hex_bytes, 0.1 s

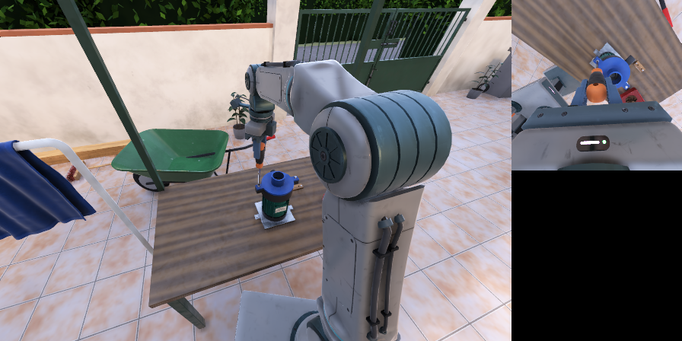R 13 367 497, -1 100 1, 44 -1 90, 31. Base. Head 7 42. Camera 751, 0 67 74, 100 0 0

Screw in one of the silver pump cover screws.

8017FD7CC8067F5659FFF7FF800803800800
